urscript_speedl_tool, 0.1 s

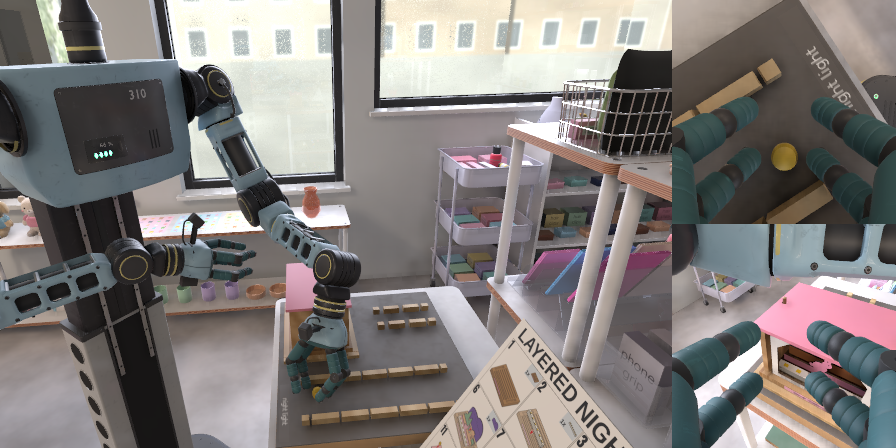R -203 413 791, 75 31 58, 61 0 -79, 27, tips 18 -21 131, 19 21 131, -19 22 131, -19 -22 131. L -54 580 599, -21 88 -42, -89 0 46, 30, tips 19 24 131, 19 -23 131, -19 -23 131, -19 23 131. Base. Camera 637, -1 39 92, 100 2 0

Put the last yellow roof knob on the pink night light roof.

speedl(in_tool([0.000, 0.000, 0.000, 0.00, 0.00, 0.00]), a=5) # right
rq_move(195) # right
set_thumb([0.000, 0.000, 0.000]) # right
set_index([0.000, 0.000, 0.000]) # right
set_middle([0.000, 0.000, 0.000]) # right
set_ring([0.000, 0.000, 0.000]) # right
speedl(in_tool([-0.002, -0.001, 0.015, 0.00, 0.00, 0.00]), a=5) # left
rq_move(185) # left
set_thumb([0.000, 0.000, 0.000]) # left
set_index([0.000, 0.000, 0.000]) # left
set_middle([0.000, 0.000, 0.000]) # left
set_ring([0.000, 0.000, 0.000]) # left
set_base([0.000, 0.000, 0.00])
